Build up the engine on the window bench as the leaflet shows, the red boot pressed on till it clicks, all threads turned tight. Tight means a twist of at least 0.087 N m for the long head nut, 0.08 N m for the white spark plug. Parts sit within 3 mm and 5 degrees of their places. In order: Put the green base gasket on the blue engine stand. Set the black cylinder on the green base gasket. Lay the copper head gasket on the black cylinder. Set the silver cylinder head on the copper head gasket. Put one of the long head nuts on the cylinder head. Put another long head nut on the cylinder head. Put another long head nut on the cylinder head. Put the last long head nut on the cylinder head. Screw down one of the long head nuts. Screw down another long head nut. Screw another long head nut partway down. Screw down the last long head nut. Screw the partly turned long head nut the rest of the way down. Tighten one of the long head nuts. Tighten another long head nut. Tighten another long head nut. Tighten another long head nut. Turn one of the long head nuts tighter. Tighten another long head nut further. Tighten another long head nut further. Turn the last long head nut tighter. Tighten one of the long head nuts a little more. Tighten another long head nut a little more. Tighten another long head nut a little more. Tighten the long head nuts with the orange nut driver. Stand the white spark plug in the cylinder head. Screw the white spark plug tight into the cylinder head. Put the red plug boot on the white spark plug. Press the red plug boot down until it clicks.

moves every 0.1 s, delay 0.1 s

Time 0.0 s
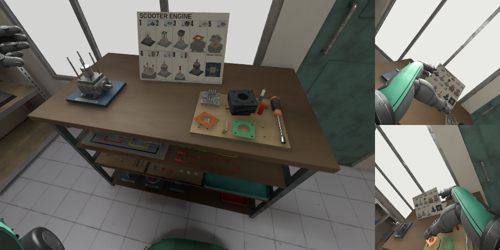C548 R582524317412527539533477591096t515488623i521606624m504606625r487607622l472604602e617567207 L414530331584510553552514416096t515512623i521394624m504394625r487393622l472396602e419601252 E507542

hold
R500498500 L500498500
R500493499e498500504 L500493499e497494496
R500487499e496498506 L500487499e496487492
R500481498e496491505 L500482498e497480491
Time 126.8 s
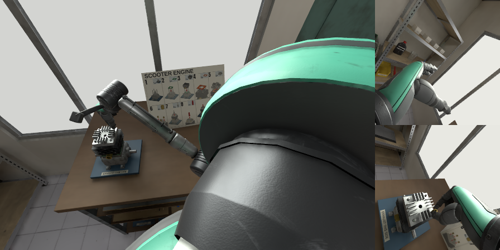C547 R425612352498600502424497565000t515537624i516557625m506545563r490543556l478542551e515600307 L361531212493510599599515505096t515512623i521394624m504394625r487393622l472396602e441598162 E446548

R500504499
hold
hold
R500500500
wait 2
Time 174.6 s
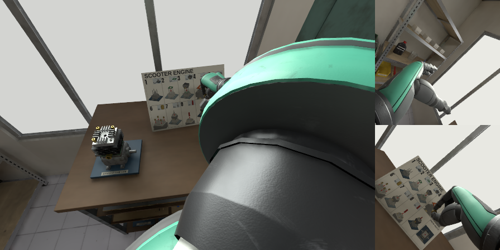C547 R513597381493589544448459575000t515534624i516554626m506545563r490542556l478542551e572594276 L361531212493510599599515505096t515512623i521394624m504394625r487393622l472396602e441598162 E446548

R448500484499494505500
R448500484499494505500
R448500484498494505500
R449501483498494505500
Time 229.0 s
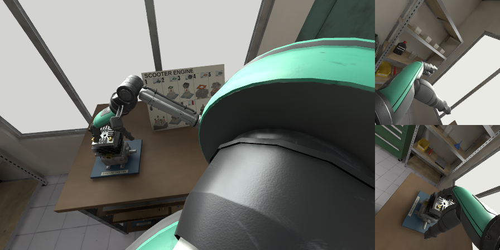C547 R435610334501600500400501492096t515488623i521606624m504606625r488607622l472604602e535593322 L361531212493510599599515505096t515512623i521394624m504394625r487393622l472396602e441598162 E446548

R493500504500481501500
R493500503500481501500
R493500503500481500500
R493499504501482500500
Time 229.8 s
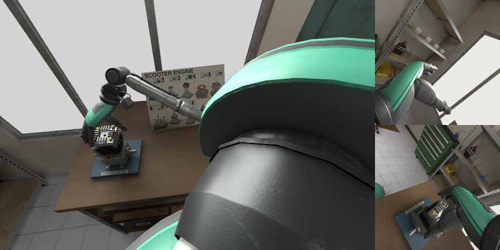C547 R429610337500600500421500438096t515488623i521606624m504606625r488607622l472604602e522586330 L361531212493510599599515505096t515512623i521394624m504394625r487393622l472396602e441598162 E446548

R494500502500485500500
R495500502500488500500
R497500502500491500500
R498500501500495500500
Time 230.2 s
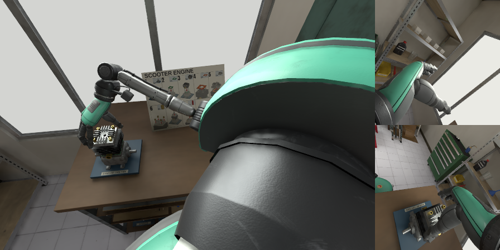C547 R426610338500600500436500423096t515488623i521606624m504606625r488607622l472604602e515583332 L361531212493510599599515505096t515512623i521394624m504394625r487393622l472396602e441598162 E446548

R499500500500498500500
hold
hold
R502509502
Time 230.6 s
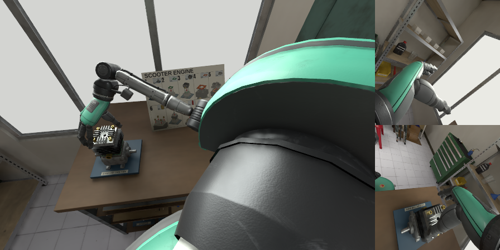C547 R426610338500600500439500421096t515488623i521606624m504606625r488607622l472604602e513582332 L361531212493510599599515505096t515512623i521394624m504394625r487393622l472396602e441598162 E446548

R504517504501499500500
R507514508
R508505512
R500500513
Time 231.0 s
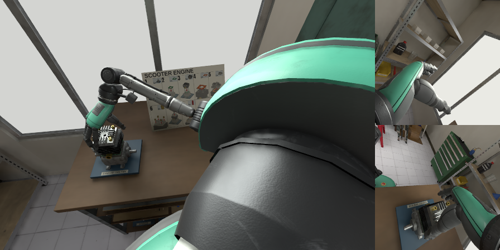C547 R428615341500600500439500420096t515488623i521606624m504606625r488607622l472604602e514583332 L361531212493510599599515505096t515512623i521394624m504394625r487393622l472396602e441598162 E446548

R490499512
R484499513r499497501
R483500513r498495501
R482499514r499498500
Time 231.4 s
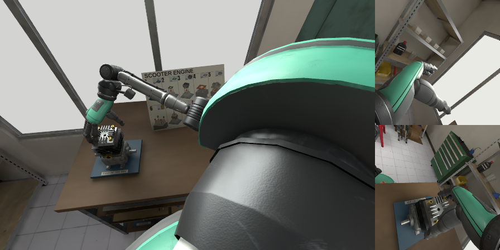C547 R424615346500600500440500420096t515488623i521606624m507609625r488607622l472604602e510580333 L361531212493510599599515505096t515512623i521394624m504394625r487393622l472396602e441598163 E446548

R483500512m497496501r499500500
R489500499r500501500
R499500485i497495502m500499500
R516500476m501500500
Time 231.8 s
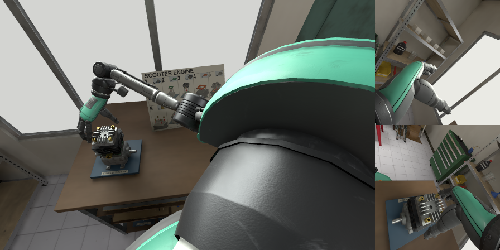C547 R419615347500600500440500420096t515488623i521607624m503606625r487607622l472604602e503577333 L361531212493510599599515505096t515512623i521394624m504394625r487393622l472396602e442598162 E446548

R529499478i500499500
R527499491m500501500
R516500505
R500500512i500503499
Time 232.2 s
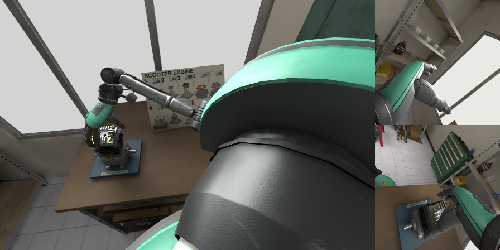C547 R428615341500600501439501420096t515488623i521602625m504606625r487607622l472604602e514583332 L361531212493510599599515505096t515512623i521394624m504394625r487393622l472396602e441598163 E446548

R488501513
R483500513
R482500514r497496501
R482499514i500502499r500498500
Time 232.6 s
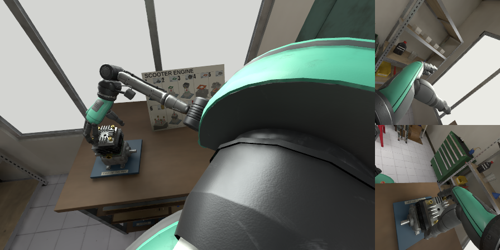C547 R424615346500600500440500420096t515488623i521605625m506609625r487608622l472604602e510580333 L361531212493510599599515505096t515512623i521394624m504394625r487393622l472396602e442598163 E446548

R484500511500501500500m499497501
R489499500m500499500r501500500
R497500488r500501500
R514502479i497500500
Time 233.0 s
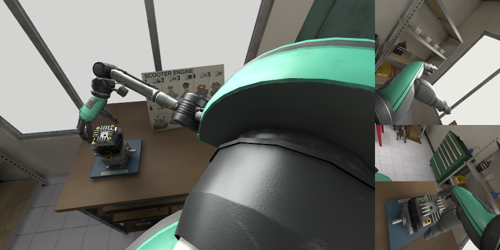C547 R418615347500600500440500420096t515488623i521604625m504606625r488606621l472604602e503577333 L361531212493510599599515505096t515512623i521394624m504394625r487393622l472396602e441598163 E446548

R528500478i499503499
R528499490i500503499
R517499504
R501499512
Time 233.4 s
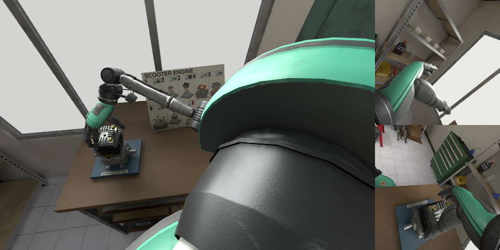C547 R428615341500600501439500421096t515488623i520605624m504606625r487607621l472604602e514583332 L361531212493510599599515505096t515512623i521394624m504394625r487393622l472396602e441598162 E446548

R488500513
R482500514
R482500515r497496502
R482500514r499498501
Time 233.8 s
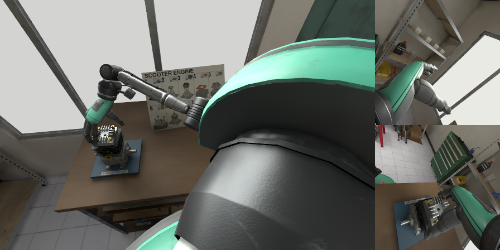C547 R424615346500600500440500420096t515488623i521606624m506609625r488608621l472604602e510580333 L361531212493510599599514505096t515512623i521394624m504394625r487393622l472396602e442598163 E446548

R484500511m498496501r500499500
R489499499
R499500486
R515501476
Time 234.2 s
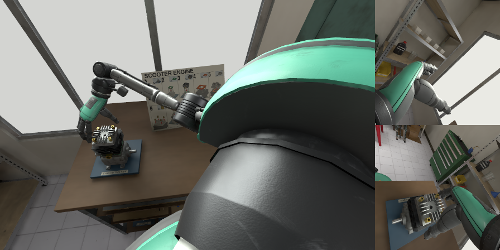C547 R418615347500600500439500420096t515488623i521606624m504606625r487606622l472604602e503577333 L361531212493510599599515505096t515512623i521394624m504394625r487393622l472396602e441598162 E446548

R528500477m500501500
R527499490
R517499505
R501500513
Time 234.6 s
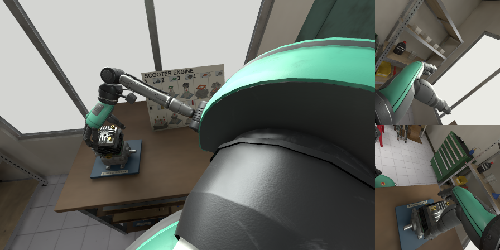C547 R428615341500600501439500421096t515488623i521606624m504607626r487606622l472604602e514583332 L361531212493510599599515505096t515512623i521394624m504394625r487393622l472396602e441598163 E446548

R488501513
R482500514
R482500515
R482499514m499498500
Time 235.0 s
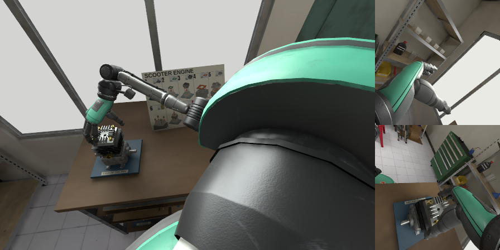C547 R424615346500600500440500420096t515488623i521606624m505610625r488607621l472604602e510580333 L361531212493510599599515505096t515512623i521394624m504394625r487393622l472396602e442598163 E446548

R484500511m499496500
R489499499m500499500
R499500485
R515501476
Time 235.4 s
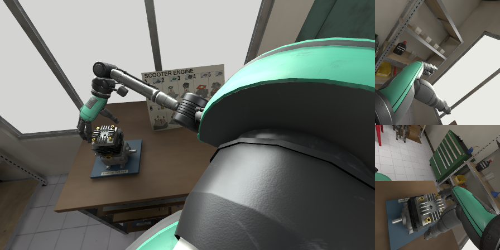C547 R418615347500600500439500420096t515488623i521606624m504606625r487607621l472604602e503577333 L361531212493510599599515505096t515512623i521394624m504394625r487393622l472396602e441598162 E446548

R528500476
R522499485
R509499495
hold
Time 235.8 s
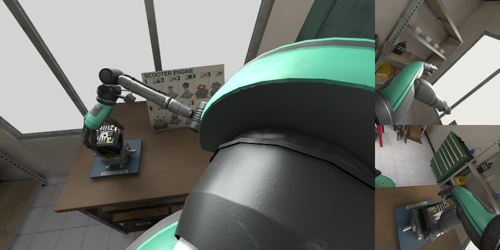C547 R426615339500600501439500421096t515488623i521606624m504606625r487607621l472604602e513583332 L361531212493510599599515505096t515512623i521394624m504394625r487393622l472396602e441598163 E446548

hold
hold
hold
R505500505
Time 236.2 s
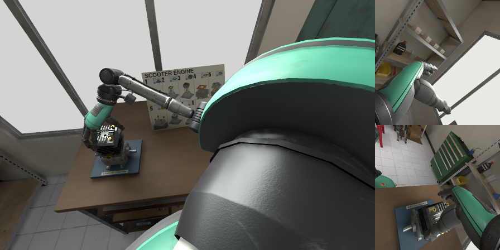C547 R427615339500600500439500421096t515488623i521606624m504606625r487607621l472604602e514583331 L361531212493510599599514505096t515512623i521394624m504394625r487393622l472396602e442598162 E446548

R507500510
R500500513
R489500512
R483500513
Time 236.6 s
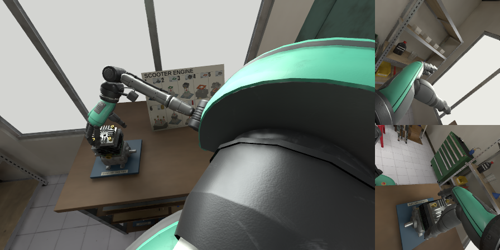C547 R427615343500600500440500420096t515488623i521606624m504606625r489610620l472604602e513582332 L361531212493510599599515505096t515512623i521394624m504394625r487393622l472396602e441598162 E446548

R483500513
R483499513
R484500510
R490500499
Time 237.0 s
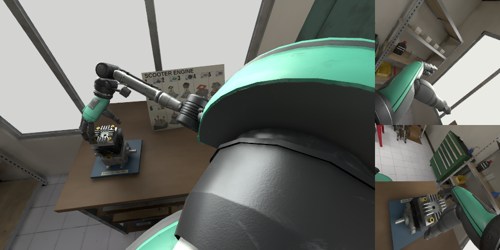C547 R420615348500600500440500420096t515488623i522609623m504607625r488607621l472604602e505578333 L361531212493510599599515505096t515512623i521394624m504394625r487393622l472396602e441598163 E446548

R499500484
R516500476
R529499477
R527499490
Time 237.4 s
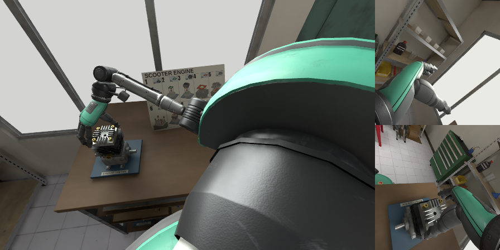C547 R423615342500600501439501421096t515488623i521606624m504607625r487607621l472604602e507580332 L361531212493510599599514505096t515512623i521394624m504394625r487393622l472396602e442598162 E446548

R516500505
R501500513
R489501513
R483500513r499498501
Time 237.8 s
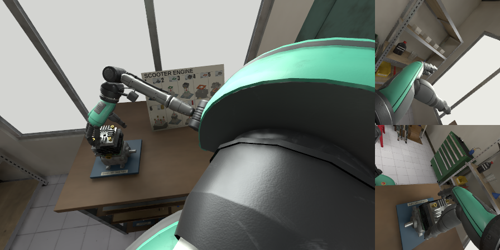C547 R427615343500600500440500420096t515488623i521606624m504607625r489610620l472604602e514582332 L361531212493510599599515505096t515512623i521394624m504394625r487393622l472396602e441598162 E446548

R483500513
R483499513
R484499510
R490500499
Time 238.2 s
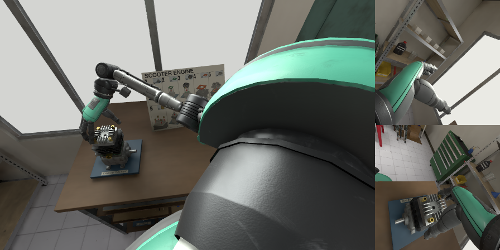C547 R420615348500600500440500420096t515488623i522609623m504607625r487607622l472604602e505578333 L361531212493510599599515505096t515512623i521394624m504394625r487393622l472396602e441598163 E446548

R499501484
R516500476
R529499477
R528499490
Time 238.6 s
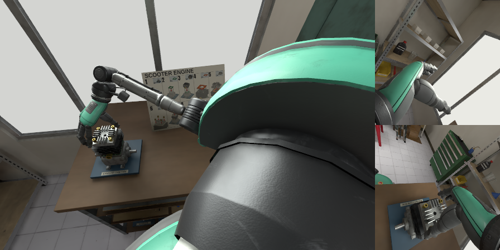C547 R423615342500600501439501421096t515488623i521606624m504607625r487607622l472604602e507580331 L361531212493510599599514505096t515512623i521394624m504394625r487393622l472396602e442598162 E446548

R517499505
R501500513
R488501513
R482500513
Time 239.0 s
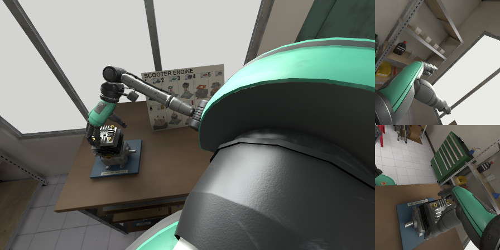C547 R427615343500600500440500420096t515488623i521606624m504607625r489610621l472604602e514582332 L361531212493510599599515505096t515512623i521394624m504394625r487393622l472396602e441598162 E446548

R483500513
R483499513
R484499510
R490500498
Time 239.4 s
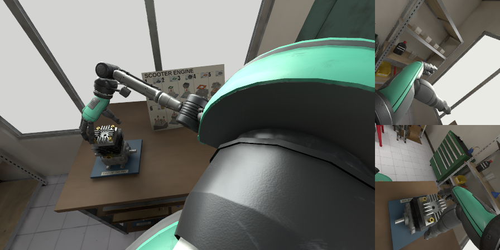C547 R419615348500600500440500420096t515488623i522609623m504607625r487607622l472604602e505578333 L361531212493510599599515505096t515512623i521394624m504394625r487393622l472396602e441598163 E446548

R500501484
R516500476
R529499477
R527499491
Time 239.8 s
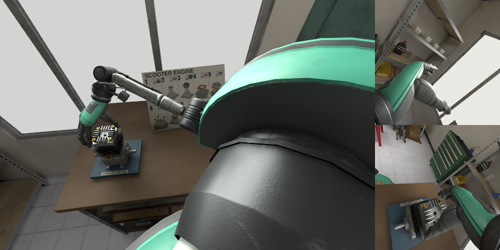C547 R423615341500600501439501421096t515488623i521606624m504607625r487607622l472604602e507580331 L361531212493510599599514505096t515512623i521394624m504394625r487393622l472396602e442598162 E446548

R516500506
R501500513
R489501513
R483500513
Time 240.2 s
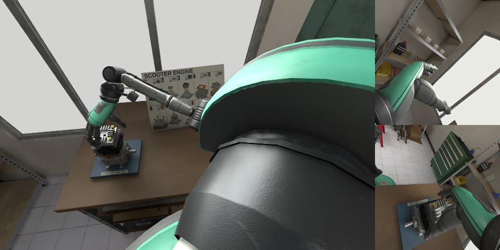C547 R427615343500600500440500420096t515488623i521606624m504607625r488610621l472604602e513582332 L361531212493510599599515505096t515512623i521394624m504394625r487393622l472396602e441598162 E446548

R483500513
R483499513
R484499510
R489499498
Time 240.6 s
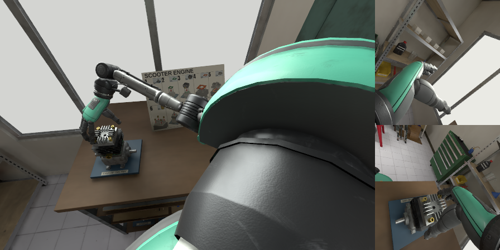C547 R419615348500600500440500420096t515488623i523609623m504607625r487607622l472604602e505578333 L361531212493510599599515505096t515512623i521394624m504394625r487393622l472396602e441598163 E446548

R499501484
R516501476
R529499478
R528499491
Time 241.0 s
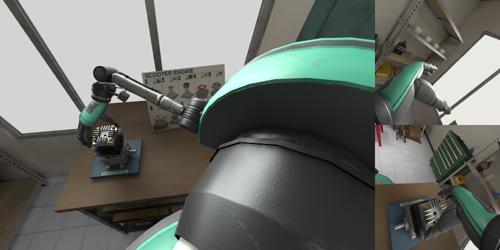C547 R423615341500600501439501421096t515488623i521606624m504607625r487607622l472604602e508580331 L361531212493510599599514505096t515512623i521394624m504394625r487393622l472396602e442598162 E446548

R517499505
R501500512
R488501513
R483500513
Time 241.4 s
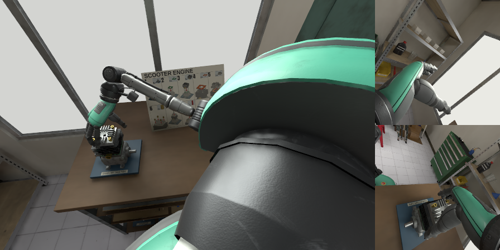C547 R427615343500600500439500420096t515488623i521606624m504607625r488610621l472604602e513582332 L361531212493510599599515505096t515512623i521394624m504394625r487393622l472396602e441598162 E446548

R483500513
R483499513
R484499510
R490500499
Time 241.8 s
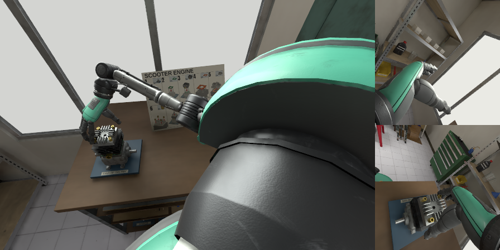C547 R419615348500600500440500420096t515488623i523609623m504607625r487607622l472604602e505578333 L361531212493510599599515505096t515512623i521394624m504394625r487393622l472396602e441598163 E446548

R499501484
R516500476
R528499476
R523499485
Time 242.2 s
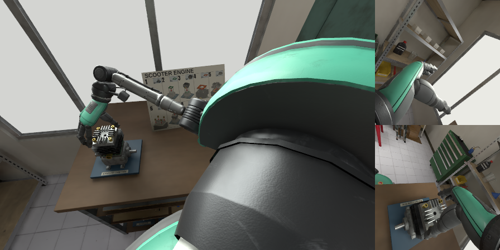C547 R423615342500600501439501421096t515488623i521606624m504607625r487607622l472604602e508580331 L361531212493510599599514505096t515512623i521394624m504394625r487393622l472396602e442598162 E446548

R509499495
hold
hold
hold
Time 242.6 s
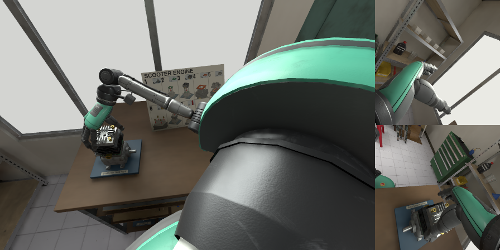C547 R426615339500600500439500421096t515488623i521606624m504607625r487607622l472604602e513583331 L361531212493510599599515505096t515512623i521394624m504394625r487393622l472396602e441598162 E446548

hold
R501488501t500510501i500495501m500494500r500494500l500496502
R502477505i500490501m500489500r500490500
R505472518t500508501i500493501m500495500r500496500l500496502
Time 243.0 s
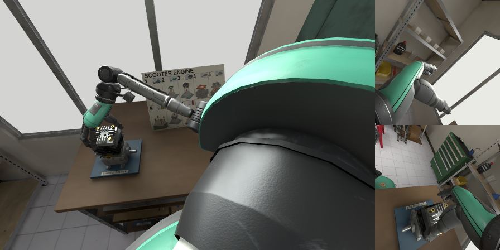C547 R426612340500600500439500421095t515493624i521602625m504603625r487603622l473601604e513583332 L361531212493510599599515505096t515512623i521394624m504394625r487393622l472396602e441598162 E446548

R508473530i501496500m500495500r500496500l499498501
R510482540r500497500l499500500
R511495545i500499500r500497500
R510508542
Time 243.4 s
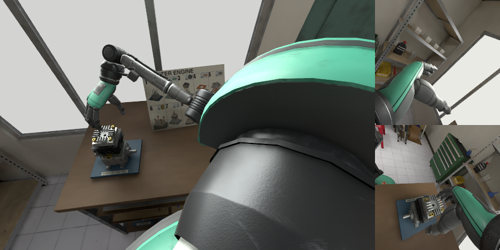C547 R430603354500600500439500421084t515497624i521596625m504597625r488597622l472595607e512576336 L361531212493510599599515505096t515512623i521394624m504394625r487393622l472396602e441598162 E446548

R509516533
R506516523
R503512515
R501507507
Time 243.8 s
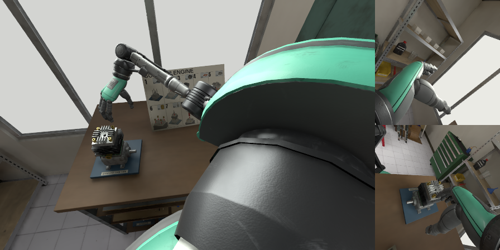C547 R433609367500600500439500421084t515497624i521596625m504596625r487597622l473595607e509572339 L361531212493510599599515505096t515512623i521394624m504394625r487393622l472396602e441598162 E446548

hold
hold
hold
R502510500
R503518500
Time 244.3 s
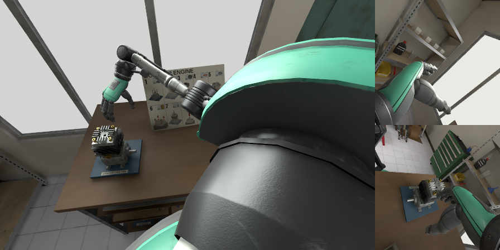C547 R433610368500600500439500421084t515497624i521596625m504596625r487597622l473595607e509571339 L361531212493510599599515505096t515512623i521394624m504394625r487393622l472396602e441598162 E446548

R498514495
R494505490
R499500487
R509499485
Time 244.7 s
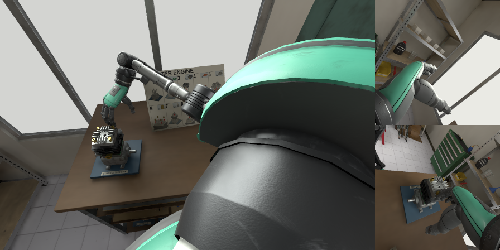C547 R432615365500600500439500421082t515497624i520592626m504596625r487597622l473595607e509573337 L361531212493510599599515505096t515512623i521394624m504394625r487393622l472396602e441598162 E446548

R516500484500500500500i502506499
R519500482i503508499
R520500483i502507499
R521502484i501501500m505505500
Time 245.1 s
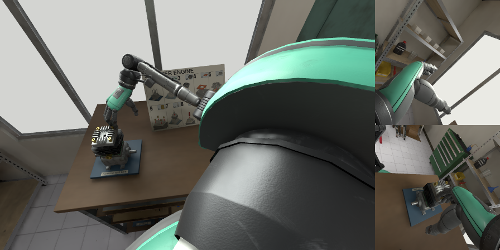C547 R438614360499600501437500422081t515497624i521597625m499590625r486596622l473595607e518578336 L361531211493510599599514505096t515512623i521394624m504394625r487393622l472396602e442598161 E446548

R512503498i500499500m503509500
R500500515m501502500r502505499
R483500525m501500500
R471501523
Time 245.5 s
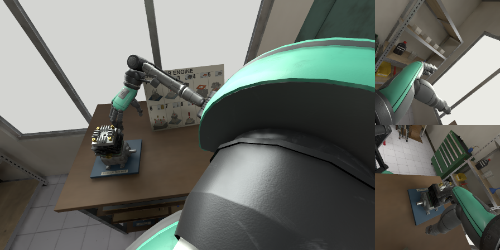C547 R440615363500600500439500421084t515497624i521596625m504597625r487597622l472595607e520578337 L361531212493510599599515505096t515512623i521394624m504394625r487393622l472396602e441598163 E446548

R474500509m500499500r500499500
R485499495r500499500
R500498487
R511498484
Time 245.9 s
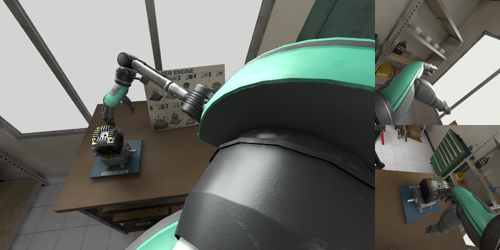C547 R432615365500600500439500421082t515497624i520594626m504596625r488596621l472595607e510573337 L361531212493510599599514505096t515512623i521394624m504394625r487393622l472396602e442598162 E446548

R517500483
R519501482i503508499
R520500483m502502500
R521502484i500501500m504505501r501501500
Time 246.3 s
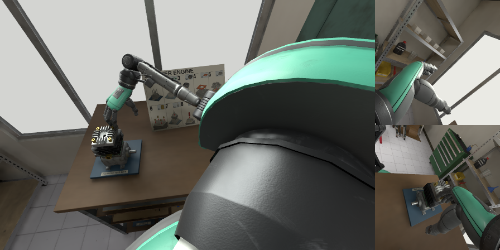C547 R438614360499600501437500422080t515497624i521596625m499589625r486596622l472595607e518578336 L361531211493510599599515505096t515512623i521394624m504394625r487393622l472396602e442598161 E446548

R512502499m503508501
R500500516i500499500m502502500r502505500
R483501525m501500500r500501500
R471501523
